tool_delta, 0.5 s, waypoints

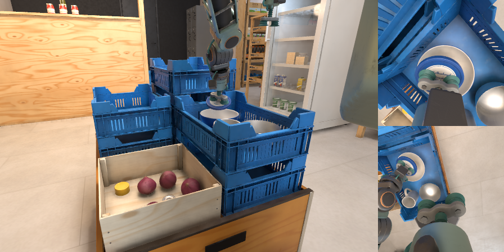R 273 -79 787, 0 100 0, 92 0 39, 40. L 112 180 792, 6 92 38, 81 18 -56, 0. Camera 816, 0 33 94, 100 1 0

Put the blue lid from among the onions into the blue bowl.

R500500500 L479516556500500500500
